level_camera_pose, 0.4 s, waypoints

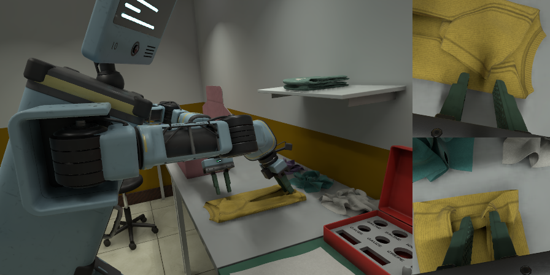R 255 434 876, 46 88 -7, 27 -21 -94, 22. L 23 420 884, 12 90 -42, -96 0 -29, 31. Base. Camera 466, -2 24 97, 100 10 0
R564608469546588493527479406022 L506605471512590458404500471031 B500500500

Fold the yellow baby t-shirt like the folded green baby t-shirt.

R562598467538592502528490404025 L504595474509594467404499471034
